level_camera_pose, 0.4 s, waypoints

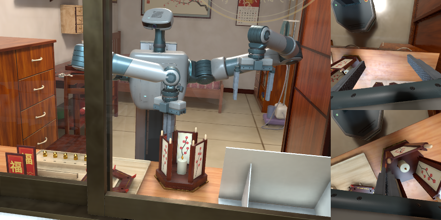R 32 498 1284, 0 100 0, 78 0 -62, 3. L 375 333 1378, 0 100 0, 100 0 5, 128. Base. Camera 655, 1 28 96, 100 -4 0
R508625571500600500578500438003 L594583595500600500600500505128 B500500500

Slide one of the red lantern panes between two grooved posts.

R508623571500600500578500438032 L594583594
